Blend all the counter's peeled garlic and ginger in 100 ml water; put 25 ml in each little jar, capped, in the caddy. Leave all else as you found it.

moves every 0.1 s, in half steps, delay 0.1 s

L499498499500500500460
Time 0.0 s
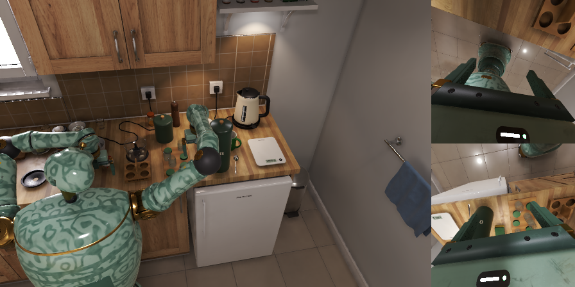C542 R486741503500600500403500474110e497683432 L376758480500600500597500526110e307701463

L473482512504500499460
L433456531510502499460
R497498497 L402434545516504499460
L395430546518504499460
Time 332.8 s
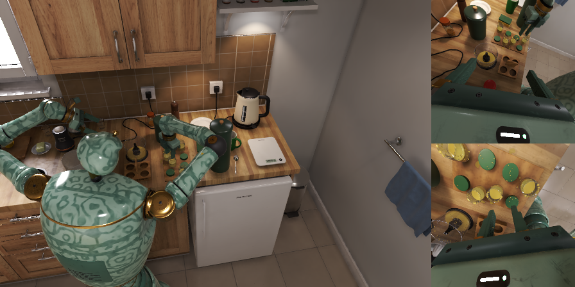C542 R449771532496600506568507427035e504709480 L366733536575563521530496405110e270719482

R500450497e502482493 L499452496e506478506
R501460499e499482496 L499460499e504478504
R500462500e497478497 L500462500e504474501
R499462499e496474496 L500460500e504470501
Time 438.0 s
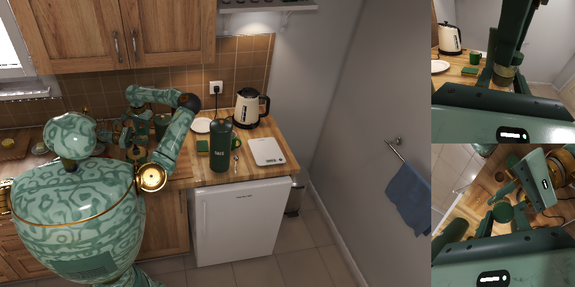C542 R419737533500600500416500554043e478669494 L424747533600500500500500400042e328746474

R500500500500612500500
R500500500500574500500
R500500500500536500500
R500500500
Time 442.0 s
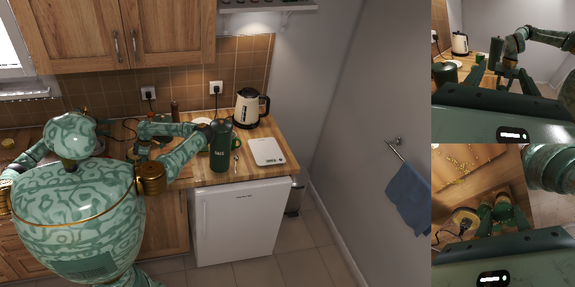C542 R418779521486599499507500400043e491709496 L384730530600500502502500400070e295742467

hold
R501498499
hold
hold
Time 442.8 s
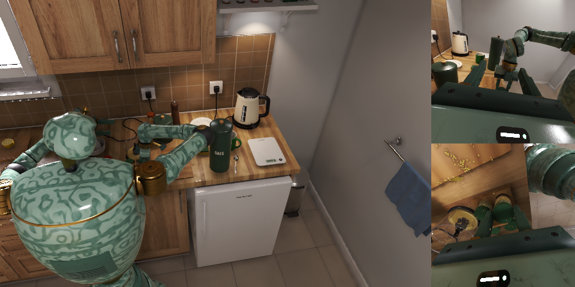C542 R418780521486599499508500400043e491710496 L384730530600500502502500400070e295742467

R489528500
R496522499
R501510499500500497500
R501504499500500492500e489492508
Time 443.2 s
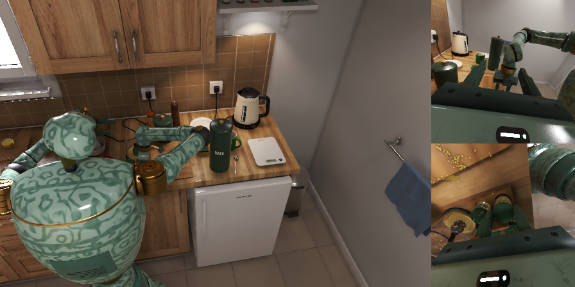C542 R417785521488599499508500400043e489712497 L384730530600500502502500400070e295742467

R497504500502500484500
R492510500502500482500
R492516497502500484500
R494522497502500490500
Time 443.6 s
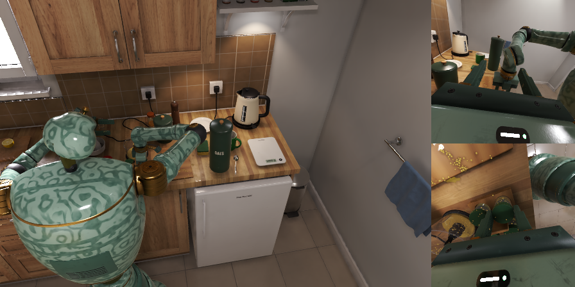C542 R415787521499600500508500400043e482711501 L384730530600500502502500400070e295742467

hold
hold
R501498499500500500500
hold
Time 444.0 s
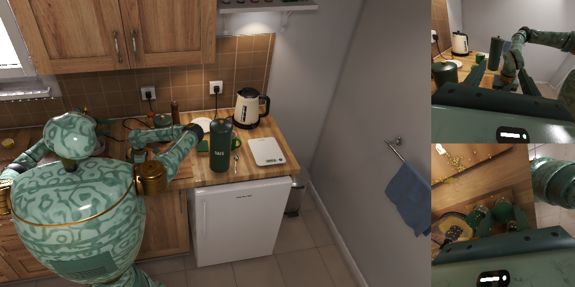C542 R415789521501600500508500400043e481712502 L384730530600500502502500400070e295742467

hold
hold
hold
hold
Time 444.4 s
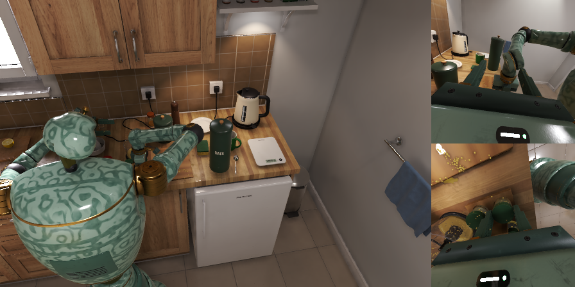C542 R415789521501600500508500400043e481712502 L384730530600500502502500400070e295742467

hold
hold
hold
hold
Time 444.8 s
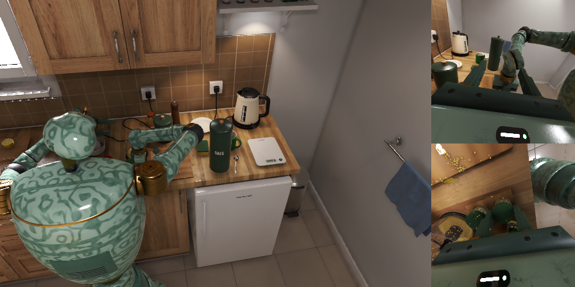C542 R415789521501600500508500400043e481712502 L384730530600500502502500400070e295742467

R500500500500500500510
R500500500500500500508
hold
hold
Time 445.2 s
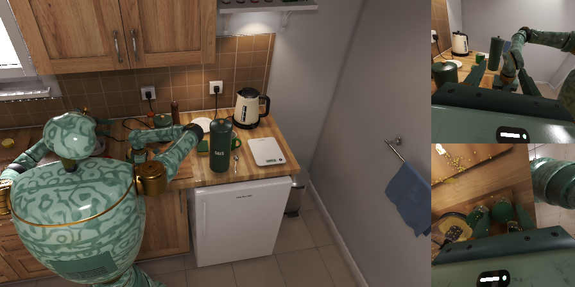C542 R415789521501600500508500400051e480712502 L384730530600500502502500400070e295742467

hold
hold
R499494499
R500460494
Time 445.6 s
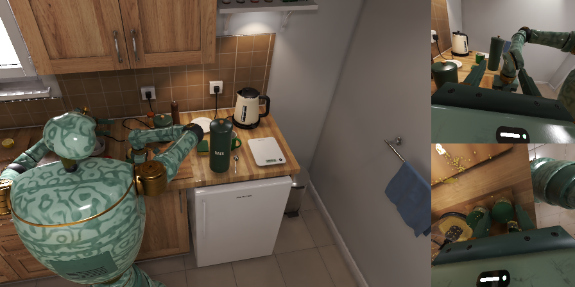C542 R415789521501600500508500400051e480712502 L384730530600500502502500400070e295742467

R502418490
R506396477
R508396465
R509398458499500499500
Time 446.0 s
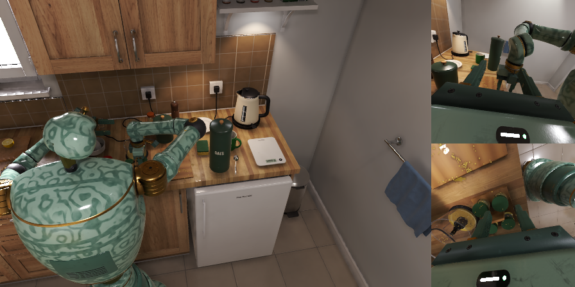C542 R416771517501600501508501400051e484701500 L384730530600500502502500400070e295742467

R509400458
R506436472
R502474487
R500496497499500499500
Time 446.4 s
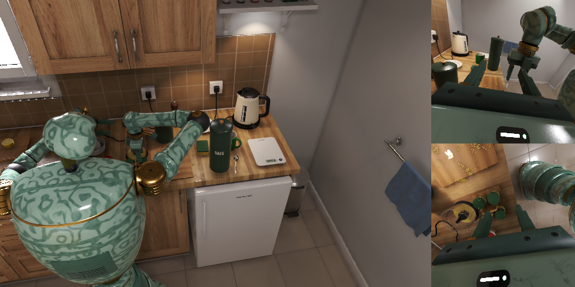C542 R417757511501600500508500400051e487692498 L384730530600500502502500400070e295742467

hold
hold
hold
hold
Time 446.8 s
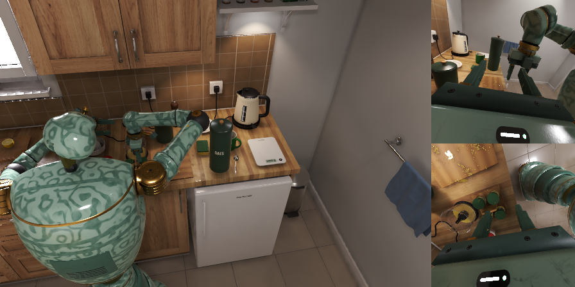C542 R417757511502600500508500400051e486692498 L384730530600500502502500400070e295742467

hold
hold
hold
hold
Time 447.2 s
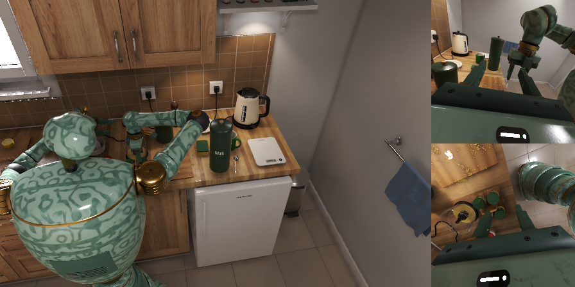C542 R417757511502600500508500400051e486692498 L384730530600500502502500400070e295742467

hold
hold
hold
hold
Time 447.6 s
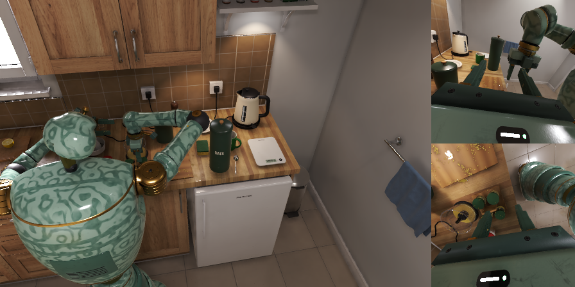C542 R417757511502600500508500400051e486692498 L384730530600500502502500400070e295742467

hold
hold
hold
hold
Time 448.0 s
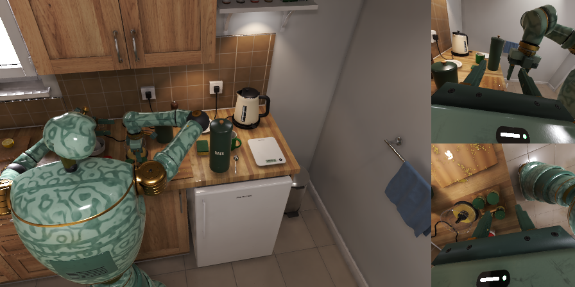C542 R417757511502600500508500400051e486692498 L384730530600500502502500400070e295742467

hold
hold
hold
hold
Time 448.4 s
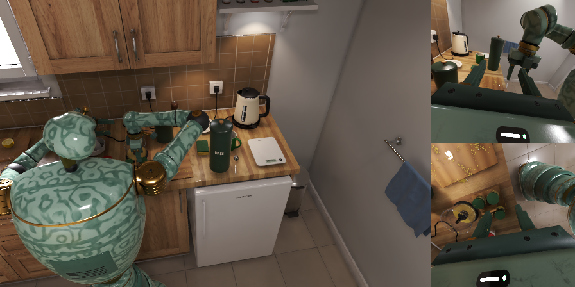C542 R417757511502600500508500400051e486692498 L384730530600500502502500400070e295742467

done
